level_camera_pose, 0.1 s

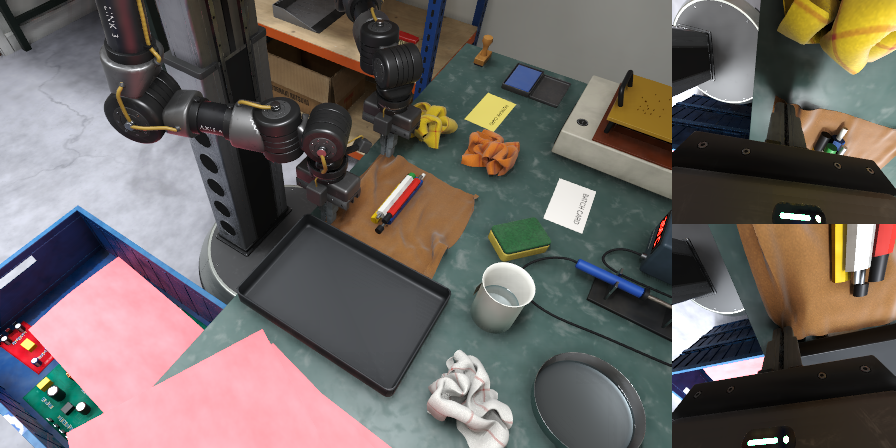R -14 718 577, 0 100 0, 82 0 -57, 3. L 113 718 762, 0 100 0, 82 0 -57, 2. Base. Camera 741, 0 79 61, 100 0 0
R497679394500600500582500443003 L528680440500600500582500443002 B500500500

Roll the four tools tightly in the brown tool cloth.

R497677394500600500582500443003 L529677440500600500582500443003
